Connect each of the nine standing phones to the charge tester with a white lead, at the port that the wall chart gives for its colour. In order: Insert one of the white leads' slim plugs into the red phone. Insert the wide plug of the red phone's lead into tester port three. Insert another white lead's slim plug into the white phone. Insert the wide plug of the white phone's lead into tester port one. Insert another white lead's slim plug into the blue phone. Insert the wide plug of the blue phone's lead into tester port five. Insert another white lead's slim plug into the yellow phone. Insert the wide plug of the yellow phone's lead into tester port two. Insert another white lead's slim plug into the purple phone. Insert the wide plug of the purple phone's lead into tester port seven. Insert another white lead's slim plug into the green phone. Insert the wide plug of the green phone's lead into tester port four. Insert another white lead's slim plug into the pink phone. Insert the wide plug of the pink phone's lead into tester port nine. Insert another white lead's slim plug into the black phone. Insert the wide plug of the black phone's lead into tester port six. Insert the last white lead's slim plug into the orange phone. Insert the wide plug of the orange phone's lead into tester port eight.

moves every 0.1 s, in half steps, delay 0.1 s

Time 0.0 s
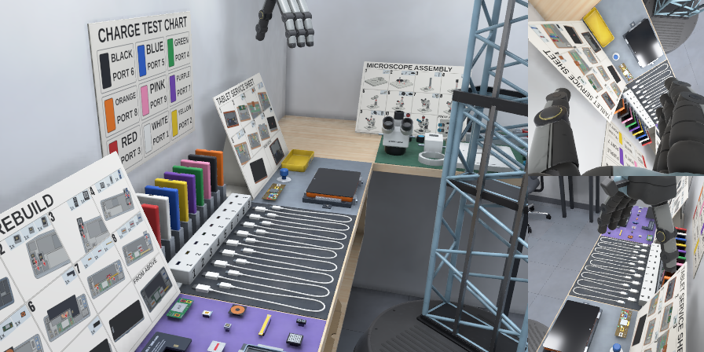C521 R510537609500600500559500419152t500408676i530590678m500590678r470590678e570369619

hold
B500500498
B500500494
B500500489
B500500483
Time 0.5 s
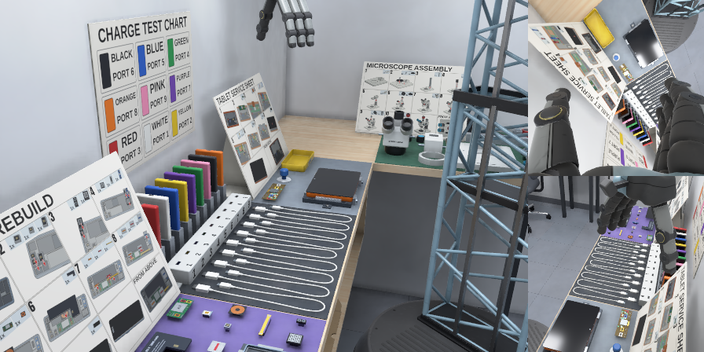C521 R511537610500600500558500419152t500408676i530590678m500590678r470590678e570369620

B500500476
B500500470
R502500502 B500500466
B500500461
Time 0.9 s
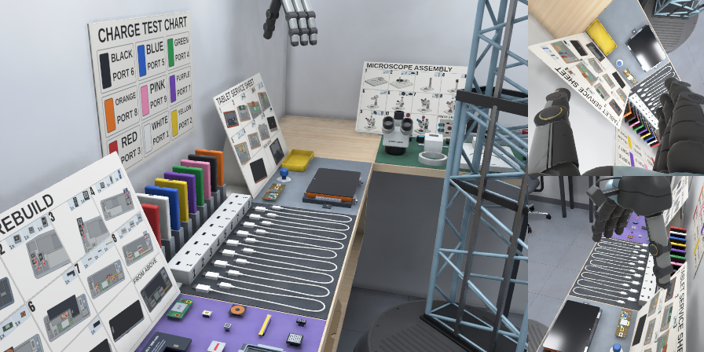C521 R515537620500600500552500415152t500408676i530590678m500590678r470590678e575369625

B500500455
B500500450
B500500446
B500500441
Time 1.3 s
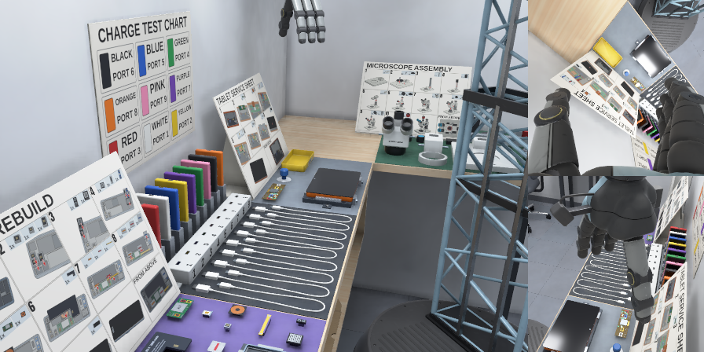C521 R525537638500600500540500408152t500408676i530590678m500590678r470590678e584369634

B500500437
B500500434
B500500431
R502500502 B500500427
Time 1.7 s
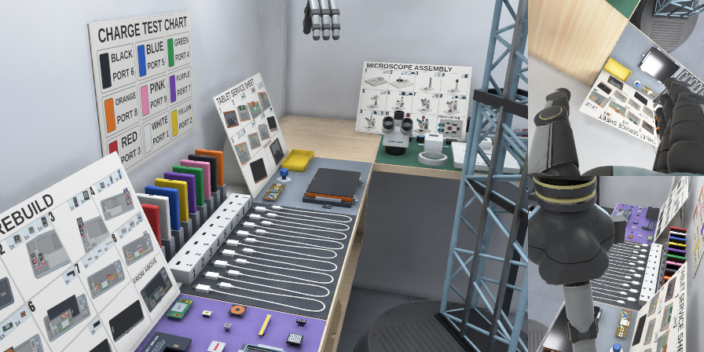C521 R542537660500600500522500402152t500408676i530590678m500590678r470590678e599369644

B500500424
B500500423
B500500421
B500500420
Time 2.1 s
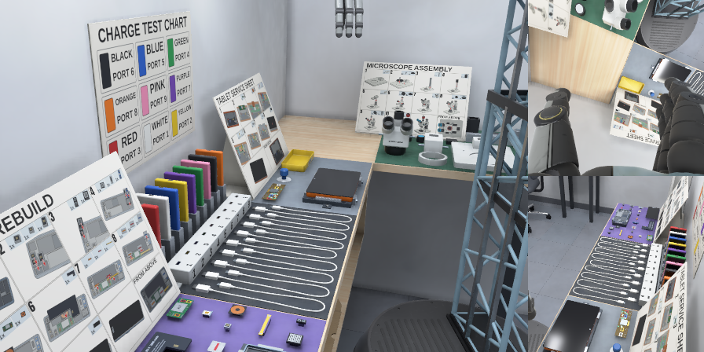C521 R568537682500600500499500400152t500408676i530590678m500590678r470590678e619370653

B500500419
B500500418
B500500418
B500500418
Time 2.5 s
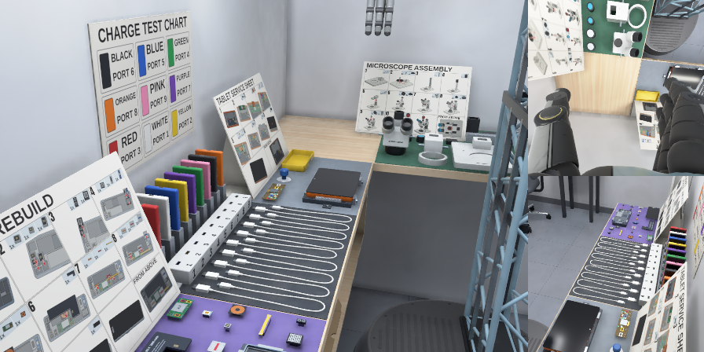C521 R600537698500600500475500403152t500408676i530590678m500590678r470590678e642370658

B500500419
B500500420
B500500422
B500500424
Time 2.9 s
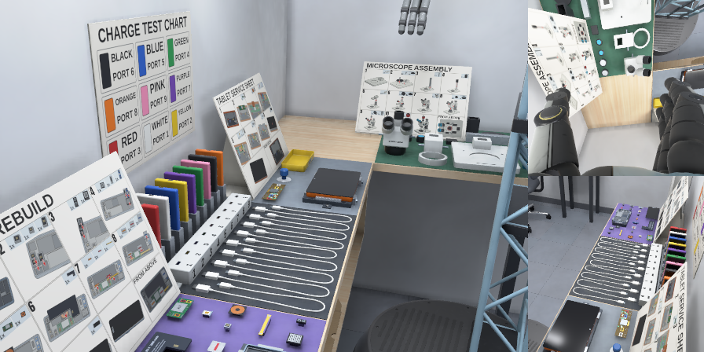C521 R634537705500600500452500412152t500408676i530590678m500590678r470590678e666370656

B500500427
B500500430
B500500433
R498498499 B500500436
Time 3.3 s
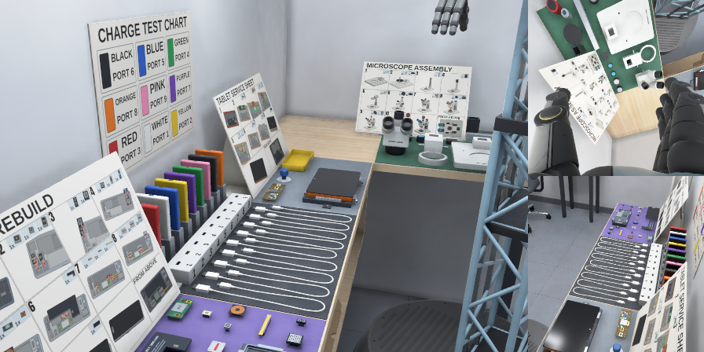C521 R666537705500600500434500424152t500408676i530590678m500590678r470590678e687370650

B500500440
B500500444
B500500449
B500500453
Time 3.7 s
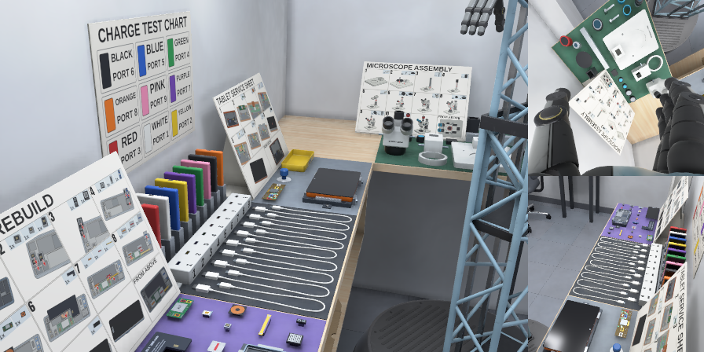C521 R691537699500600500422500437152t500408676i530590678m500590678r470590678e702369641

B500500458
R498500502 B500500464
B500500470
B500500475
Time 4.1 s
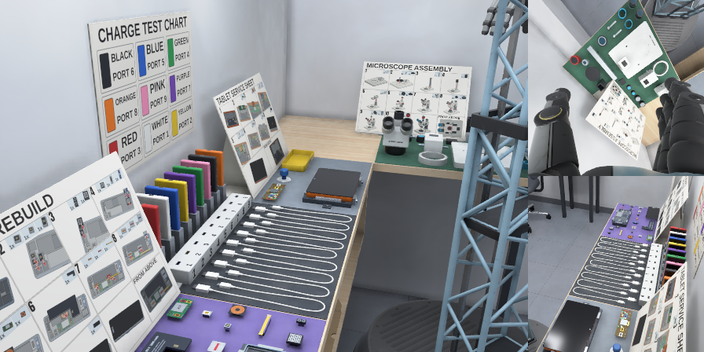C521 R707537694500600500415500447152t500408676i530590678m500590678r470590678e712369633

B500500480
B500500486
R498500500 B500500492
B498500497
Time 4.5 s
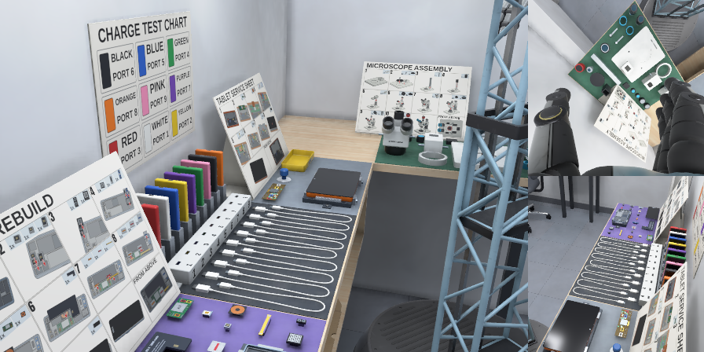C521 R714537690500600500413500452152t500408676i530590678m500590678r470590678e717370629

B491500500
B479500501
B466500501
B455500500
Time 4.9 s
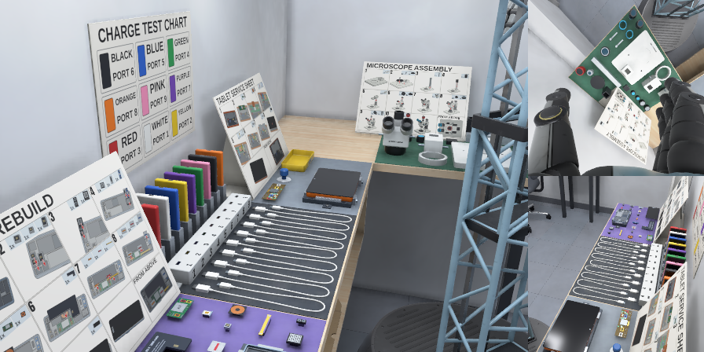C521 R717537685500600500412500452152t500408676i530590678m500590678r470590678e719369626

B447500500
B441500500
B436500500
B435500500
